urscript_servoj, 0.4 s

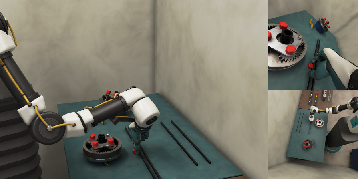R joints 15 23 87 59 -86 -66, 454 -270 871, 2 4 -100, 38 92 4, 16, tips 15 25 124, 15 68 125, 6 43 75, -10 40 66, -21 39 59. Torso joints 459. Base. Camera -141 -1216 1491, 50 80 -33, 85 -53 -1
servoj([0.2555, 0.3975, 1.5231, 1.0223, -1.5086, -1.1528])
rq_move(214)
set_thumb([0.015, 0.025, 0.124])
set_index([0.015, 0.068, 0.125])
set_middle([0.006, 0.043, 0.075])
set_ring([-0.010, 0.040, 0.066])
set_little([-0.021, 0.039, 0.059])
set_torso([0.459])
set_base([0.000, 0.000, 0.0000])

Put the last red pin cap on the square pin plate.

servoj([0.2562, 0.3925, 1.5050, 1.0186, -1.4993, -1.1670])
rq_move(213)
set_index([0.015, 0.069, 0.126])
set_middle([0.006, 0.043, 0.074])
set_ring([-0.010, 0.041, 0.066])
set_little([-0.021, 0.039, 0.060])
